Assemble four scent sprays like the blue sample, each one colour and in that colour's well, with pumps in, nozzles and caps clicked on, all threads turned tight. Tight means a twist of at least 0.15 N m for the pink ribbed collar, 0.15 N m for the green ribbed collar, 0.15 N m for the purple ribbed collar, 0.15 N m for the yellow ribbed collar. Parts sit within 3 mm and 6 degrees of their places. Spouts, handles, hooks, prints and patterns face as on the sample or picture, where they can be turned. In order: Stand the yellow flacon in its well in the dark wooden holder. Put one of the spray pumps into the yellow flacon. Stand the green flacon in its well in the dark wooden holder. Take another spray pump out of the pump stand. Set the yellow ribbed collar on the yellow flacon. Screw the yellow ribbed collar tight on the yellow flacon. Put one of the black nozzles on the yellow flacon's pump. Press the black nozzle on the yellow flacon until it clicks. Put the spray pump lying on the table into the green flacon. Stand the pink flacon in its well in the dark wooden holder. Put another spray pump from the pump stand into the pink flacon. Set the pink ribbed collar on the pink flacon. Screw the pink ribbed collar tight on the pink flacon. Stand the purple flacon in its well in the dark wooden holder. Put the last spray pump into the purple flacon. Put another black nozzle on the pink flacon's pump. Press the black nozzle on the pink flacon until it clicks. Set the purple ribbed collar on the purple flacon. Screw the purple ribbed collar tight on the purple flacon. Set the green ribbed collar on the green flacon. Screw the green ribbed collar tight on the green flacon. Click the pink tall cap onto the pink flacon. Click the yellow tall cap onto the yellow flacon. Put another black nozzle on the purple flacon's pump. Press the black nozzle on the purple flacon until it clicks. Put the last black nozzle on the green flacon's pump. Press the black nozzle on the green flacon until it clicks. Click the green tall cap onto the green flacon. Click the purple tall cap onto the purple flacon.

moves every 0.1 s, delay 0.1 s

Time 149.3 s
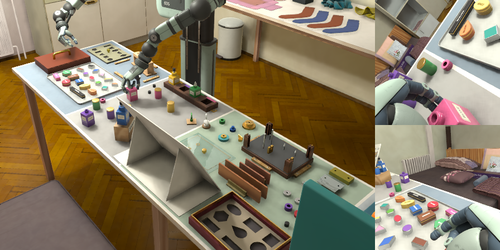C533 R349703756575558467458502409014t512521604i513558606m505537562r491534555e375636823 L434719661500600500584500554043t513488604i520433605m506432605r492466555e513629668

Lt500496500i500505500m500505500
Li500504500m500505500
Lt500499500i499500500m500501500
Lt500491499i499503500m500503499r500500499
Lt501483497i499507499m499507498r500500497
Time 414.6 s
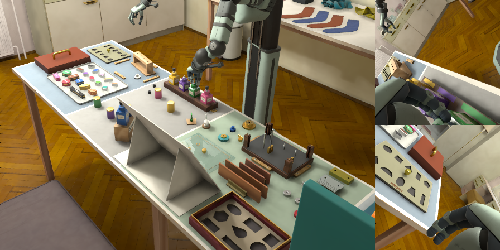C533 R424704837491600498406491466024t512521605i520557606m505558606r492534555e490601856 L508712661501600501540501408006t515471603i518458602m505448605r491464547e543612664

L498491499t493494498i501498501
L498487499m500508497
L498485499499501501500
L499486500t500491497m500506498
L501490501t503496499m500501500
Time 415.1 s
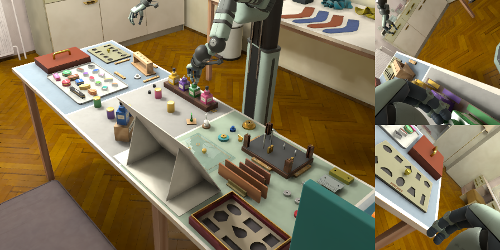C533 R424704837491600498406491466024t512521605i520557606m505558606r492534555e490601856 L507708660500600500540500408001t510469603i519456603m505453603r491464547e544609665

L502494500t504498500i500501500m500500501
L502497500t501504501i500496501m500496501r500501502
Lt500513502i501487502m500488502r500501504
L501499500t500519503i501481502m500483502r500502507
Lt500517502m500485502r500502506
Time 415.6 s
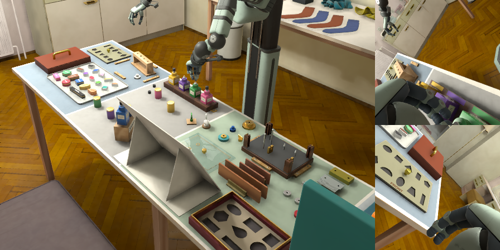C533 R424704837491600498406491466024t512521605i520557606m505558606r492534555e490601856 L507705661500600500540500408005t513469603i520451604m505450604r491465549e544606666

Li500491500r500501504
Lm500497500r500500502
hold
hold
hold
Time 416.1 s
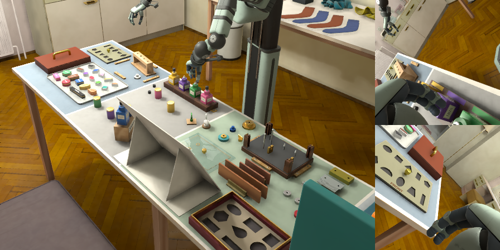C533 R424704837491600498406491466024t512521605i520557606m505558606r492534555e490601856 L507705661500600500540500408037t513486605i520436605m505436605r491466555e544606666

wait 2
Lt500499500i500501500m500501500
L501499500
L501498500
L501497500
L501496500
L501495500500498500500
L501497500500490500500
L502499500500480500500
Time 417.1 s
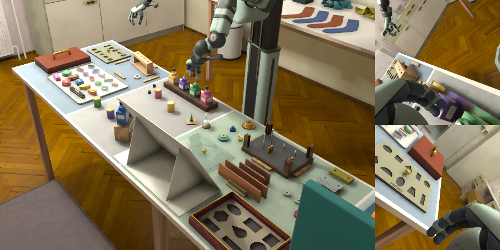C533 R424704837491600498406491466024t512521605i520557606m505558606r492534555e490601856 L507703660500600500541500409035t513485605i520437605m505437605r491466555e545605666

L502500500500472500500
L501499500500469501500
L502499500500471501500
L502499500500476500500
L501500500500486500500
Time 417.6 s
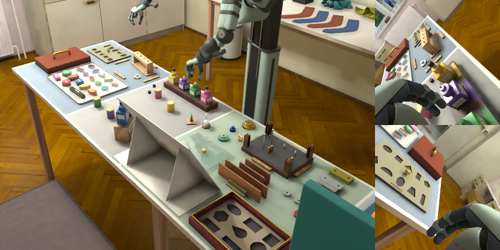C533 R424704837491600498406491466024t512521605i520557606m505558606r492534555e490601856 L507703661500600500579500439035t513485605i520437605m505437605r491466555e549598667

hold
hold
L501499500500500500500
hold
hold
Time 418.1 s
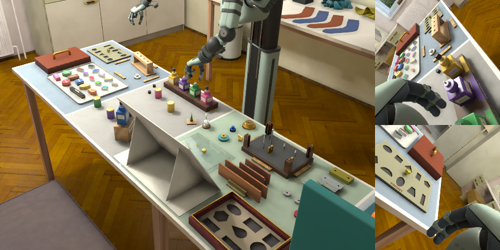C533 R424704836491600498406491466024t512521605i520557606m505558606r492534555e490601856 L507703660500600500586500449035t513485605i520437605m505437605r491466555e550596668

L501502500
L501505500
L501509500
L501513500
L502515500
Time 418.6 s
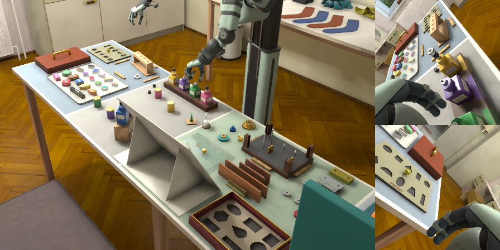C533 R424704837491600498406491466024t512521605i520557606m505558606r492534555e490601856 L507706661500600500586500449035t513485605i520437605m505437605r491466555e549598667

L502514500
L501510500
L501506500
hold
hold
